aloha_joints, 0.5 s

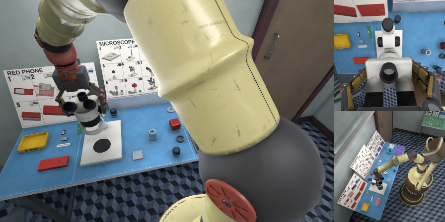R joints -40 11 23 85 0 60 -146, 482 385 247, 0 0 -100, 11 -99 0, 115. Torso joints 181. Base. Camera -13 137 695, 72 -9 -69, -11 -99 1
[-0.704, 0.193, 0.406, 1.479, 0.002, 1.052, -2.553, 0.87, 0.181, 0.000, 0.000, 0.000]

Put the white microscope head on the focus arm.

[-0.705, 0.197, 0.407, 1.478, -0.002, 1.053, -2.548, 0.80, 0.181, 0.000, 0.000, 0.000]
